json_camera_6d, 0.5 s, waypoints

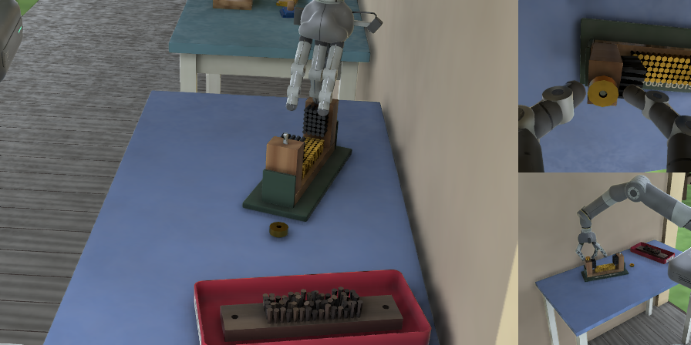R 124 -167 1593, -4 89 46, -32 42 -85, 39, tips 0 -32 176, 30 109 169, 0 30 178, -30 109 168. Camera 729, 4 -89 -46
{"arm": {"position": [0.124, -0.167, 1.593], "rotation": [0.947, 0.179, -0.268, -0.320, 0.421, -0.849], "gripper": 0.039, "thumb": [0.000, -0.032, 0.176], "index": [0.030, 0.109, 0.169], "middle": [0.000, 0.030, 0.178], "ring": [-0.030, 0.109, 0.168]}}

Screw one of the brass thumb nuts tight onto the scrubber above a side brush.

{"arm": {"position": [0.126, -0.167, 1.593], "rotation": [0.710, -0.301, 0.637, 0.703, 0.349, -0.619], "gripper": 0.041, "thumb": [0.000, -0.033, 0.176], "index": [0.030, 0.124, 0.157], "middle": [0.000, 0.031, 0.178], "ring": [-0.030, 0.124, 0.158]}}
